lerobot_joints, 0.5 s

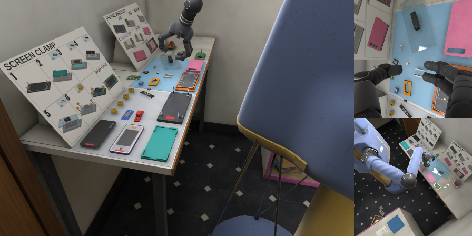R joints 111 39 -117 127 -64 -21 -39, 722 -156 964, 45 5 -89, -75 -52 -40, 46, tips 0 -35 158, 15 33 160, -15 33 160. Torso joints 690. Base. Camera -85 649 1366, 57 -60 -56, -72 -69 0
{"j1.pos": 110.6, "j2.pos": 39.3, "j3.pos": -117.0, "j4.pos": 126.5, "j5.pos": -64.4, "j6.pos": -21.5, "j7.pos": -38.5, "grip.pos": 30, "thumb_x.pos": 0.0, "thumb_y.pos": -34.7, "thumb_z.pos": 158.2, "index_x.pos": 15.2, "index_y.pos": 33.3, "index_z.pos": 159.9, "middle_x.pos": -15.2, "middle_y.pos": 33.4, "middle_z.pos": 159.9, "t1.pos": 690.0, "forward.pos": 0.0, "left.pos": 0.0, "turn_left.pos": 0.0}

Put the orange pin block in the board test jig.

{"j1.pos": 107.5, "j2.pos": 26.5, "j3.pos": -113.2, "j4.pos": 113.4, "j5.pos": -67.9, "j6.pos": 1.9, "j7.pos": -37.2, "grip.pos": 30, "thumb_x.pos": 0.0, "thumb_y.pos": -34.6, "thumb_z.pos": 158.7, "index_x.pos": 15.2, "index_y.pos": 32.9, "index_z.pos": 159.8, "middle_x.pos": -15.2, "middle_y.pos": 32.7, "middle_z.pos": 159.8, "t1.pos": 690.6, "forward.pos": 0.0, "left.pos": 0.0, "turn_left.pos": 0.0}
